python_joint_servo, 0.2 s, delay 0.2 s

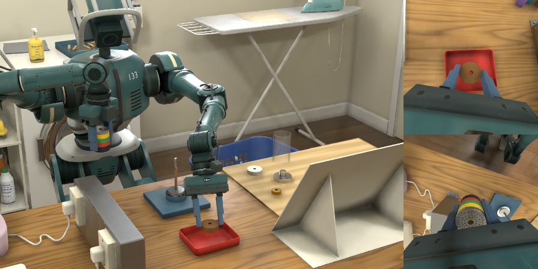R joints 119 38 -96 99 -65 99 -148, 432 -154 201, 0 -1 -100, -50 87 -1, 47. L joints 93 4 -99 41 85 -55 -154, 722 36 53, 53 -15 -83, -27 -96 0, 47. Torso joints 257. Base. Camera 2027 -637 902, -83 41 -38, 45 89 0
right.servo_j([2.084, 0.662, -1.675, 1.725, -1.143, 1.725, -2.590])
right.gripper.move(0.047)
left.servo_j([1.619, 0.066, -1.732, 0.716, 1.480, -0.965, -2.696])
left.gripper.move(0.047)
torso.move(0.257)
base.move(0.000, 0.000, 0.000)

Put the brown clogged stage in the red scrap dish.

right.gripper.move(0.039)
left.servo_j([1.553, 0.014, -1.727, 0.621, 1.463, -0.918, -2.732])
left.gripper.move(0.043)
